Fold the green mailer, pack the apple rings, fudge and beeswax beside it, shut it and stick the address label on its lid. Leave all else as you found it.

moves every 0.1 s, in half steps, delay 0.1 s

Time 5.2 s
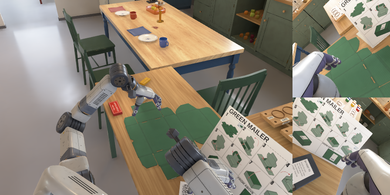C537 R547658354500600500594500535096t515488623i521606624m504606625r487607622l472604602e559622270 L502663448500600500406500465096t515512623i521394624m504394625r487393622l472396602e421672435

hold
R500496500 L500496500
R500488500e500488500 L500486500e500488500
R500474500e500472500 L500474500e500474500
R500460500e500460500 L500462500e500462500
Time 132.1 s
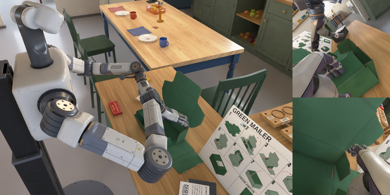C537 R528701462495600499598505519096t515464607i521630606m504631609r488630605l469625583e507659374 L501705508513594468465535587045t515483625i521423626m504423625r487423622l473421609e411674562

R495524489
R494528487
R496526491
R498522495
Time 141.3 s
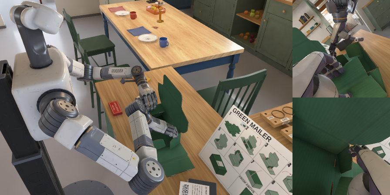C537 R516710454501600500600499508096t515464606i521630607m503629609r488631605l469625583e501668368 L503706503518587454470550581045t515484625i521423626m504424626r487423622l473421609e411680557

Lm501499500
hold
Rm503495504
Rm503496504
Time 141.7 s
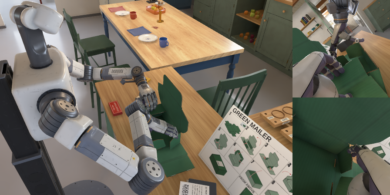C537 R516710454501600500600499508096t515464606i521630607m504629609r488631605l469625583e501668368 L503706503518586453470550581046t515484625i521423626m505423626r487423622l473421609e411680557

Rt488507507 Lm499500500
Rt488515511 Lt500499499
Rt487515510
Rt491512506
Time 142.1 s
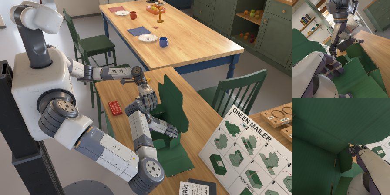C537 R516710454501600500600499508096t503474615i521630607m504630609r488631605l469625583e501668368 L503706502518586453470550581046t515484624i521423626m504423626r487423622l473421609e411680557

Rt488514503 Lt500498500
Rt488518503
Rt491520503
Rt495516503 Lt500500501
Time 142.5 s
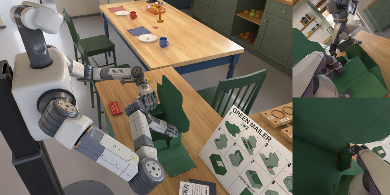C537 R516710454500600500600500508096t489488617i521630607m506632608r488631605l469625583e501668368 L503706503518586453470550581045t515483624i521423626m504423626r487423622l473421609e411680557

Rt498506501
Rt499496499
hold
Rt498497499
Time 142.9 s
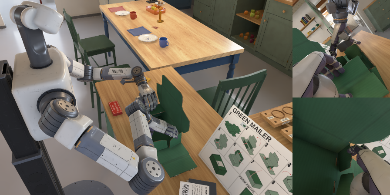C537 R516710454500600500600500508096t487487616i521630607m506632608r488631605l469625583e501668368 L503706502518586453470550581046t515483625i521423626m504423626r487423622l473421609e411680557

Rt495501499 Lt500500499
Rt494503499
Rm500492505
Rt499503501
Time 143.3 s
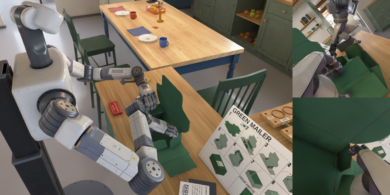C537 R516710454501600500600499508096t481487614i521630607m506632608r488631605l469625583e501668368 L503706503518586453470550581046t515484624i521423626m504423626r487423622l473421609e411680557

Rt502502501m500491505
Rt504513505m501493504
Rt505521507m501493505
Rt504525507
Rt503529505
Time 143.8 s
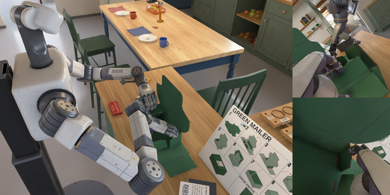C537 R516710454500600500600500509096t484496618i521630607m506632608r488631605l469625583e501668368 L503706502518586453470550581046t515484624i521423626m504423626r487423622l473421609e411680557

R502516499499500507500t502518503
Rt501507501m500493505
hold
hold
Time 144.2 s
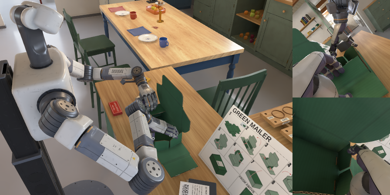C537 R516710454500600500600500508096t484511621i521630607m507633608r488631605l469625583e501668369 L503706502518586453470550581046t515483624i521423626m504423626r487423622l473421609e411680557

Rt502507501
Rt502513501
Rt502517501
Rt502517501
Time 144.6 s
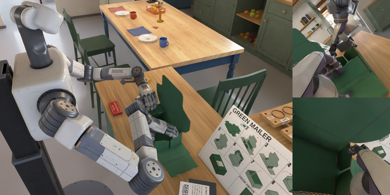C537 R516711454500600500600500508096t484514621i521630607m507634608r488631605l469625583e501668368 L503706502518586453470550581046t515483624i521423626m504423626r487423622l473421609e411680557

Rt502513501m499490506
Rt499495499m500500501
Rt495482496m501500500
Rt493475494
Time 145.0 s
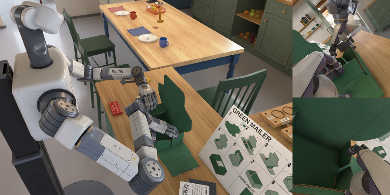C537 R516711454500600500600500509096t486518621i521630607m507636607r488631605l469625583e501668368 L503706502518586453470550581046t515484624i521423626m504423626r487423622l473421609e411680557

Rm500498501
Rt498492498m500496503
Rt499493497m500496503 Lt500499501
hold
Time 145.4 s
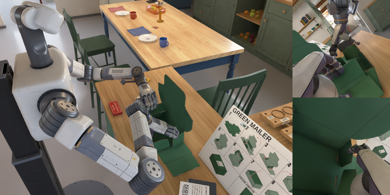C537 R516711454499600500600501508096t480496616i521630607m507638605r488631605l469625583e501668368 L503706503518586453470550581046t515484624i521423626m504423626r487423622l473421609e411680557

hold
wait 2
R502508499 Lt500501500i500498500m500498500r501497500l500497500
R504506500
R504504500 Lt500502499
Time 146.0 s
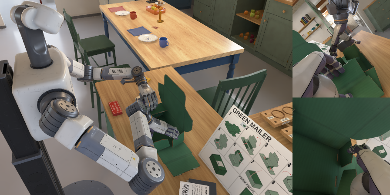C537 R516711454499600500600501508096t479492614i521630607m507638605r488631605l469625583e501668368 L503706503518586453470550581048t515485625i521422625m504421626r488421622l473419609e411680557

R504504500 L504502498503500501500
R503506501 L503506492511496504500e502488510
L505510487518492507500
L504516485524492509500
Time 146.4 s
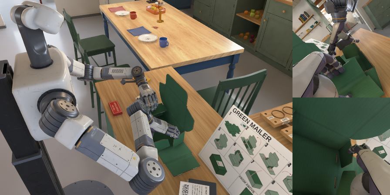C537 R517711454499600500600501508096t479492614i521630607m507638605r488631605l469625583e501668369 L504706501517590459467544583051t515486624i521421625m504419626r488420622l473418609e412678559

L505520487524494511500m500502499
L505526491523496512500
L504526494520498511500m500505499
L503528497514500507500m500505500
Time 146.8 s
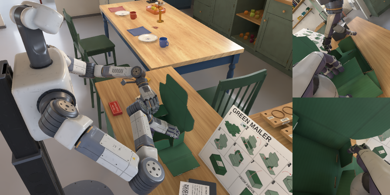C537 R516711454499600500600501508096t479492614i521630607m508639604r488631605l469625583e501668369 L504707500513595472462531587053t515486624i521419625m504417624r488420622l473418609e415676560

Li500502500m500506500
L501530502507500506500
L501530502m500506501
Li500503500
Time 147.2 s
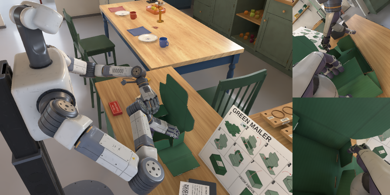C537 R516711454499600500600501508096t479492614i521630607m508639604r488631605l469625583e501668369 L504707499513596474462529588052t515486624i521420625m504418624r488420622l473418609e416675560

R504506500 Li500503501m500507502
R512496503500496509500
R522486506498494512500
R529480507499494513500 Lm499507501
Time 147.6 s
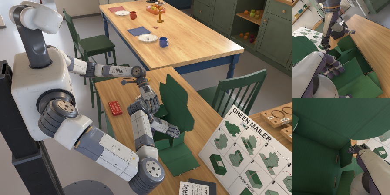C537 R518709454496600500599504511096t479492614i521630607m507635607r488631605l469625583e502666368 L505707499513596474462529588051t515486624i521421626m504420625r488420622l473418609e416675560

R530478509498496512500
R530478509498496510500
R529486511500496509500
R521500508499498507500
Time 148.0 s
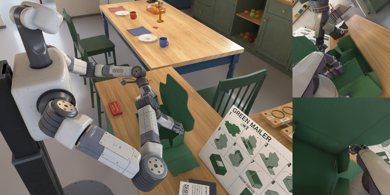C537 R523705456489599499598511514096t479492614i521630607m507634608r488631605l469625583e504663370 L505707499513596474462529588051t515486624i521421626m504420625r488420622l473418609e416675560

R511516504498500505500 Li500501500
R500520500
R495518498 Lm499507502
R491516495502500499500
